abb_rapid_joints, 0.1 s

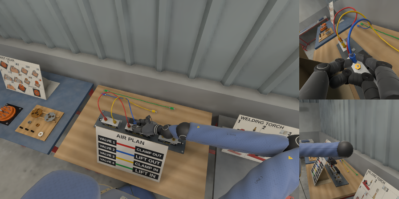R joints 99 43 -120 136 -11 -12 -155, 539 95 144, 11 82 -56, 81 -40 -43, 0, tips 0 -2 168, 15 26 177, -15 -25 119. Torso joints 708. Base. Camera 195 -134 1063, 52 19 -84, 33 -94 -1
MoveAbsJ [99.1,42.7,-119.6,135.8,-11.5,-12.3,-155.2], vmax, fine, tool0;
g_MoveTo 0.0;
Set_thumb [0.0,-1.9,167.7];
Set_index [15.2,26.3,177.2];
Set_middle [-15.2,-25.0,119.0];
Set_torso [708.4];
Set_base [0.0,0.0,0.0];

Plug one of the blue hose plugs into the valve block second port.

MoveAbsJ [96.1,43.1,-119.4,135.4,-9.9,-13.0,-158.3], vmax, fine, tool0;
Set_thumb [0.0,14.6,155.8];
Set_index [15.2,2.5,168.6];
Set_middle [-15.2,-25.3,118.7];
